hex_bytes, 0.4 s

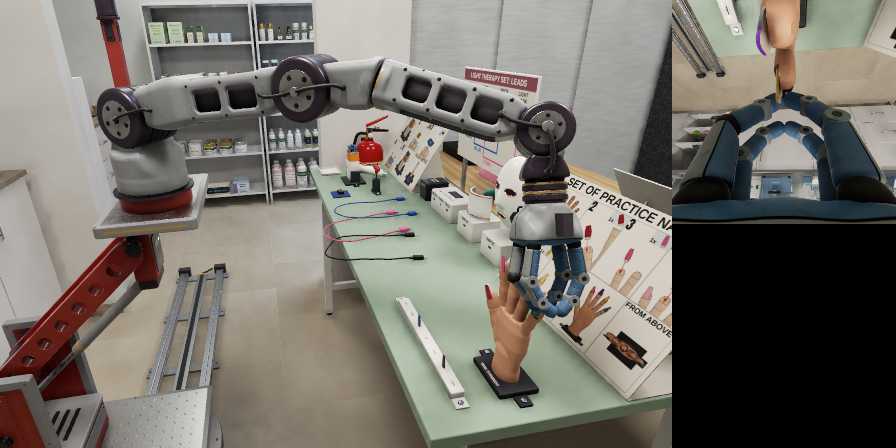R 300 367 528, 2 93 -37, 99 3 12, 0, tips 18 -8 146, 18 8 147, -18 7 146, -18 -7 146. Base. Camera 577, -1 40 92, 100 3 0

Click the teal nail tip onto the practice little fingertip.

804800804800800800F218007B480280084F8078008408068007C0806800800800
